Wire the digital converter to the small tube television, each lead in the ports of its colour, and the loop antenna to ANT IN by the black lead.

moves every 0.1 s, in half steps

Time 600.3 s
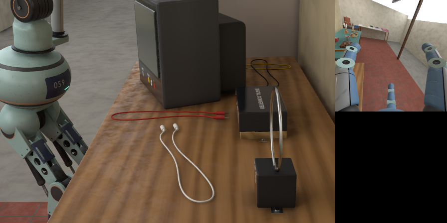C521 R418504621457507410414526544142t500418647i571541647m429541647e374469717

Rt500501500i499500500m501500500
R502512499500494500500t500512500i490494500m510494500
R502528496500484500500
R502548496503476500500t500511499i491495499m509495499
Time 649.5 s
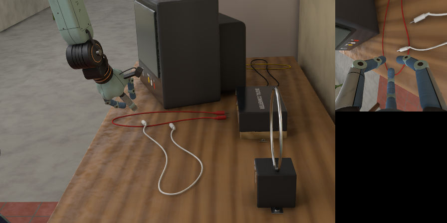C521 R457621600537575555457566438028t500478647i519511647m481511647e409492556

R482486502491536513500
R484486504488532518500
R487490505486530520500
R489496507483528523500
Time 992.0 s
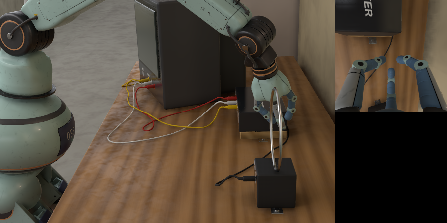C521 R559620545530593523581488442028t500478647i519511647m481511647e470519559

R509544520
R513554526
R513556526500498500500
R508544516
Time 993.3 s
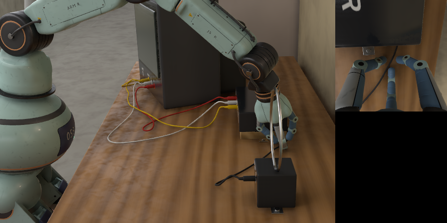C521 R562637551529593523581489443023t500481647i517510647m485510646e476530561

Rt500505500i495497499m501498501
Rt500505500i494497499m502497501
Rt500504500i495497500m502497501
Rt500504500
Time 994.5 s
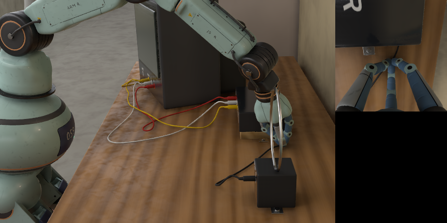C521 R562637551529593523581489443000t500494649i507504650m494504648e476530561

Rt500505498
Rt500509495i487492492m509494494
Rt500514492i481489488m514491490
Rt500517491i478487485m518489488
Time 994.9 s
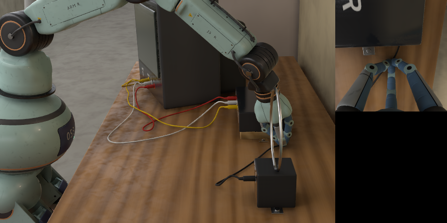C521 R562637551529593523581489443000t500495648i505504649m495504648e476530561

Rt500516491
R502510500
R500512498
R477512489500498500500
R451512477500496500500
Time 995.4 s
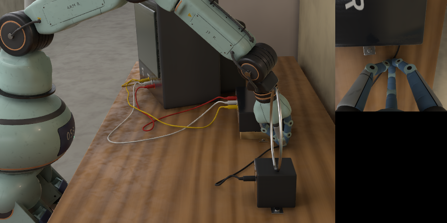C521 R560637550530593523582488444000t500496647i506505650m495505648e475529560

R429510470500496500500
R420510466500494502500
R418510467500494502500
R419510466499494502500
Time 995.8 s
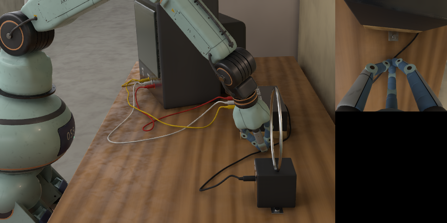C521 R545637544530592525583487446000t500496647i506505650m495506648e469520556

R419510466499494504500
R419510466501494504500
R418510467500494502500
R418510467499494502500
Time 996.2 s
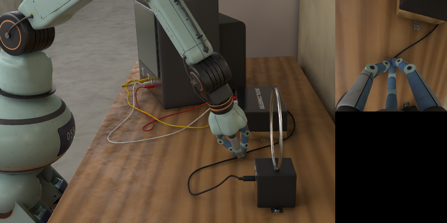C521 R529637537529592526586487450000t500496647i506505650m496506648e463513551

R419510466499494504500
R421510464501492504500
R422510460500490502500
R425510455500490502500
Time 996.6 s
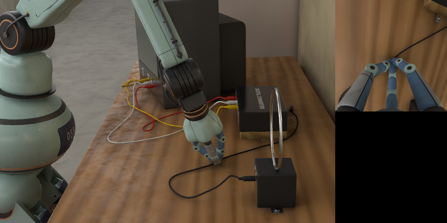C521 R513637529527592527588487455000t500497647i507505650m496507648e457510546

R428510450499490504500
R429510448499488504500
R434510442499488502500
R436510440499488502500
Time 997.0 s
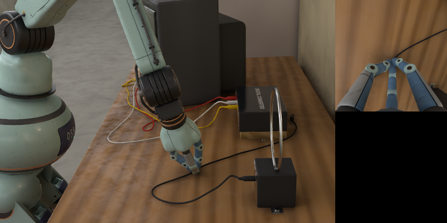C521 R499637518525592529592487462000t500497647i507505650m496506648e451509539

R437510439499486502500
R437510439499486502500
R439510437499486502500
R439510437499486502500
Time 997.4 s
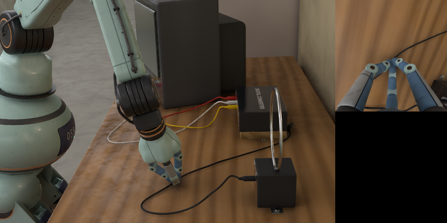C521 R487637506522592531595487471000t500497647i507505650m496507648e446511531

R438510435499486502500
R439510437499486502500
R437510439499488502500
R440510441499488502500m516486488
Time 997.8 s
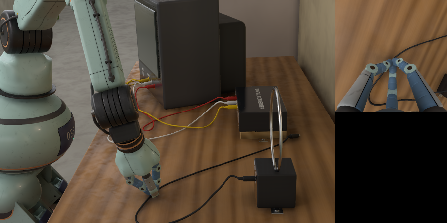C521 R476637494519592533597487480000t500497647i507505651m496507648e439514523

R445508446499488502500
R455508453499490502500
R473510474499494502500
hold
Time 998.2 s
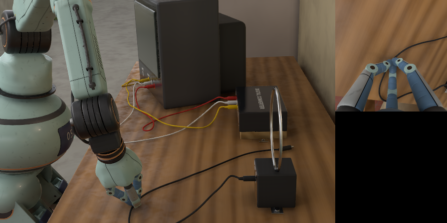C521 R466637484516592535598488487000t500497647i507505651m497507648e435517518

R495508497
hold
R494508500
R486508512
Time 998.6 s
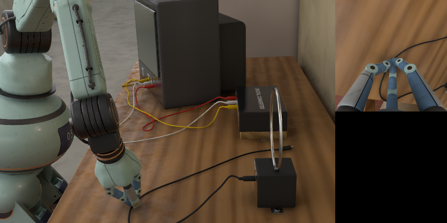C521 R466637484516593534598488487000t500498647i507506650m497507648e435517519

R478508528
R473510542
R472510546
R474510544
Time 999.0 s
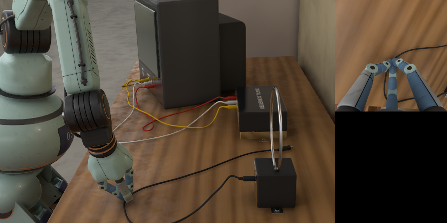C521 R461637491516593534598487487000t500497647i506506650m496507648e434512521

R479508538
R485506524
R491504513t500513492i478485484m516487488
Rt500502496i489492490m506492493
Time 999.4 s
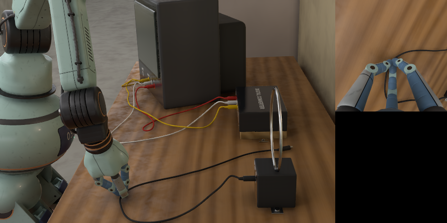C521 R459637495516593534598488487000t500497647i506505650m496507648e433509523

Rt500482500i509503496m488503498
R499504502t500470500i523512497m475511499
Rt500474501i525514498m474512501
Rt500473501i519511500m476512501
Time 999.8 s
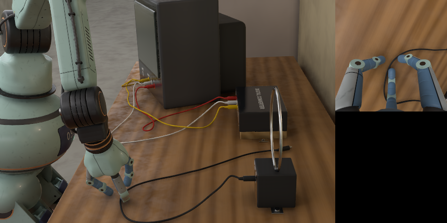C521 R459637495515593534599488488037t500474645i526515647m481513644e433509523

Rt500479501m479509502
Rt500482500i503502500m480508502
R500504500t500487501m481507503
R500492500t500493501i498499500m488504503
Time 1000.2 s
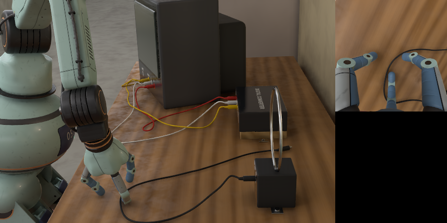C521 R459637495515593534599488488060t500455645i531518647m472518644e433509523

R500474500t500507500i492496498m501497502
R500448500t500516499i486492496m513492498
R498430500t500517498i486492495m519489495
R498450500t500512498
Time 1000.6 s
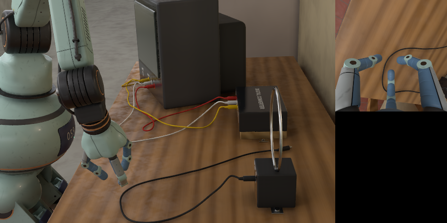C521 R458625495515593534599488488032t500470644i518511643m481511643e431502528

Rt500496502i511506503m490506503
hold
hold
hold
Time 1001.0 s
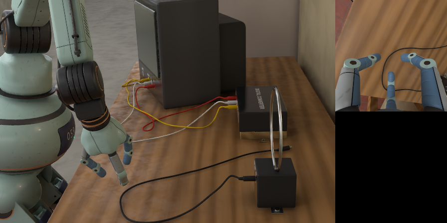C521 R458625495515593534599488488054t500465647i530517646m470517646e431501529

hold
R516494496494492500500t500512500i490495500m510494500
R529488493487484499500i490494500m510494500
R541482492483478498500t500511500i490494500m510494500
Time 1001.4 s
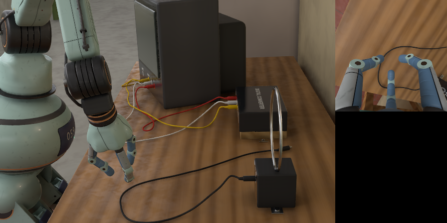C521 R462623494513595530599487496036t500475647i523513646m477513647e432500530

R548478492479472499500i496498500
R548480494477470500500t500502499m502499499
R544482495479470499500t500507497i494496497m507496497
R542482494480470501500t500501500i499499500m501499500
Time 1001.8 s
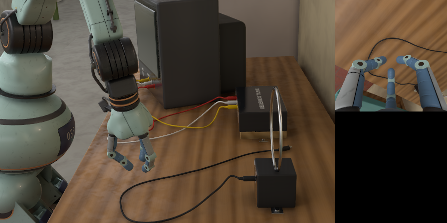C521 R472619493509598517597488520024t500481645i518510645m482510645e436497537

R542484494480470501500t500499501m500500501
R540486494478468501500
R536486497480468503500
R536488497481470505500
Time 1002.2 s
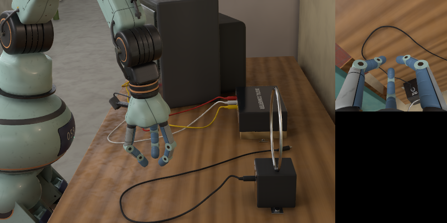C521 R481616491504600503590495544027t500478647i519511646m481511646e440496542

R534490496481470505500
R533490494481468505500
R533490494481468505500
R532494496481470507500
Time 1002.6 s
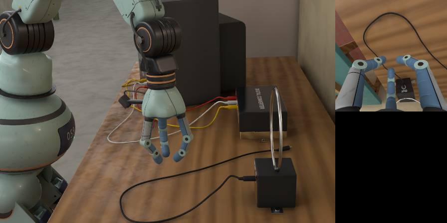C521 R488614490501599490577506563027t500478647i519511646m481511646e443495546

R530494497481470507500
R532496494483468506500
R532496494483468506500
R532498496483468506500
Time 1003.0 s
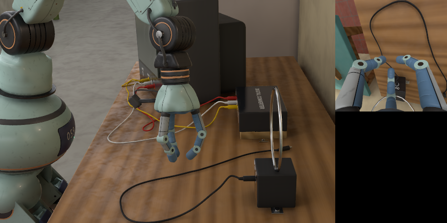C521 R495613488500597477559518578027t500478647i519511646m481511646e446496549

R532496496481468507500
R532498496482468509500
R534498496484468508500
R534500498484470508500
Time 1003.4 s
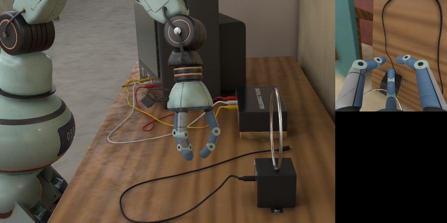C521 R501612487501594466540530586027t500478647i519511646m481511646e449497552

R533502500484468508500
R533504500484468508500
R535504500484468508500
R535504501485468508500
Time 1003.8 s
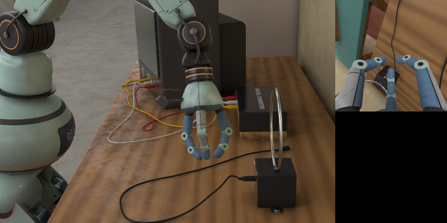C521 R509613487505589455514544589027t500478647i519511646m481511646e453499554

R536504503485468508500
R530506503487474507500
R521506503491480504500
R513502503494488501500
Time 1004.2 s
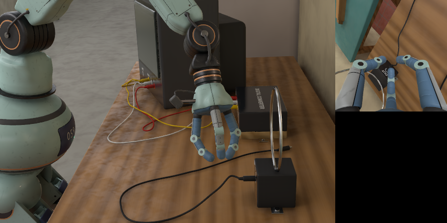C521 R515614488510585449496551586027t500478647i519511646m481511646e455501555

R504500501498496500500
hold
hold
hold
B496497505
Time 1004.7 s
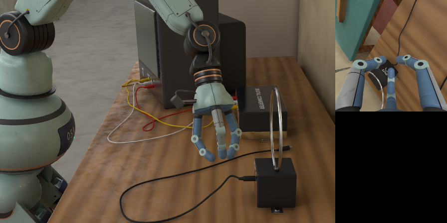C521 R516614488510585449495552585027t500478647i519511646m481511646e456501555

B491492515
B484487525
B478481535
B472476544
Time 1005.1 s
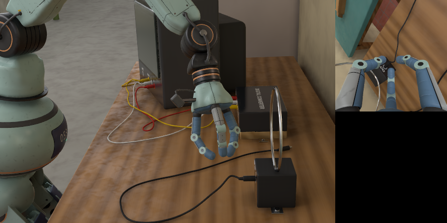C521 R516614491514585450490552585027t500478647i519511646m481511646e451501555

B467471553
B464467560
B461464565
R500500498 B458462569
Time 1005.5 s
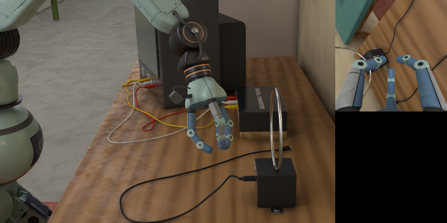C521 R515614500522585453475552582027t500478647i519511646m481511646e440501551

B458462570
B457461572
B457460572
B459462568
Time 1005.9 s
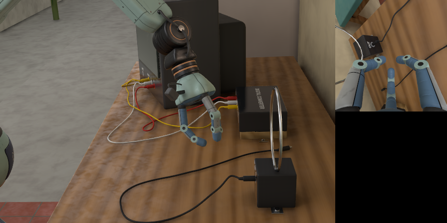C521 R511613510532585459458552575027t500478647i519511646m481511646e428501544

B461464565
B464468560
B468472553
B472476545
